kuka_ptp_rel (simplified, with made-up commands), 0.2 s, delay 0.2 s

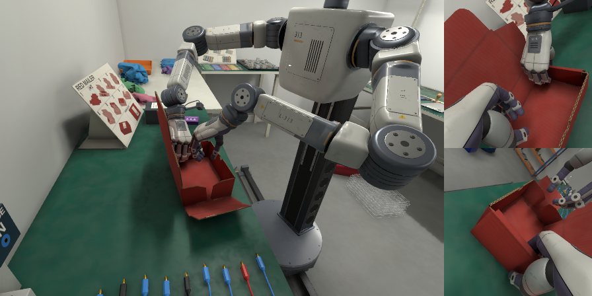R joints 80 40 -112 90 111 -30 -62, 533 -112 22, 16 -1 -99, 0 100 -1, 4, tips 15 37 123, 20 57 124, 4 56 124, -13 56 120, -28 56 109. L joints 57 37 -72 113 45 -65 34, 505 40 116, 0 0 -100, -77 64 0, 20, tips 15 -29 125, 21 -64 126, 4 -64 125, -12 -65 122, -28 -67 109. Torso joints 729. Base. Camera 773 556 496, -45 -73 -52, -87 49 6

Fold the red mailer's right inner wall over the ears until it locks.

R: PTP_REL {A1 0.11, A2 0.12, A3 -0.11, A4 0.26, A5 -0.16, A6 0.12, A7 0.18}
R: GRIP(0.0)
L: PTP_REL {A1 -2.78, A2 -0.98, A3 -1.58, A4 -4.82, A5 -0.44, A6 5.19, A7 -4.91}
L: GRIP(19.7)
